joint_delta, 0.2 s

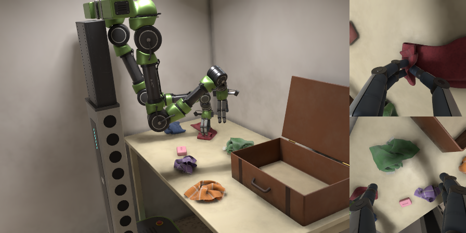R joints 17 -5 131 37 -100 130, 436 -257 252, 7 0 -100, -67 -74 -5, 126, tips 0 -75 146, 12 74 147, -12 74 147. L joints -19 10 79 -17 -79 -122, 494 65 37, -28 -21 -94, 74 57 -35, 1, tips 0 11 144, 12 -6 147, -12 -7 146. Torso joints 711. Base. Camera -457 -1692 815, 38 87 -31, 90 -42 -9

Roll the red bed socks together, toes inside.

Rt500500500i500499501m500500500 L489491510447527522530t500514502i500482500m500482501 B500500500
